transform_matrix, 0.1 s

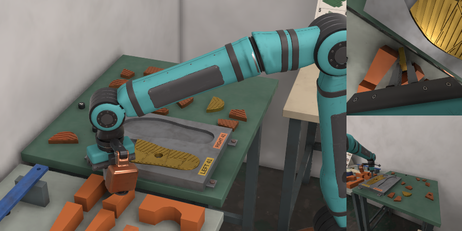R 598 335 8, 0 0 -100, -60 -80 0, 14. Camera -86 1304 930, 40 -76 -52, -89 -46 -1
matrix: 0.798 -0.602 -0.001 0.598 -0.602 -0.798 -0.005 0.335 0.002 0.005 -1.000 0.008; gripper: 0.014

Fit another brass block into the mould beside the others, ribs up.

matrix: 0.798 -0.602 -0.002 0.598 -0.602 -0.798 -0.005 0.336 0.002 0.005 -1.000 0.019; gripper: 0.000
